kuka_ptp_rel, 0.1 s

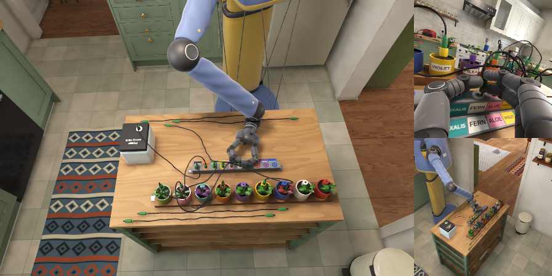R joints 72 43 -126 96 -43 -108 -102, 797 -490 957, 77 -64 0, -63 -75 21, 1, tips 0 -11 159, 15 10 160, -15 15 161. Torso joints 913. Base. Camera 1235 -769 2071, -48 15 -87, 37 93 -4

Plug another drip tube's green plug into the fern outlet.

GRIP(0.0)
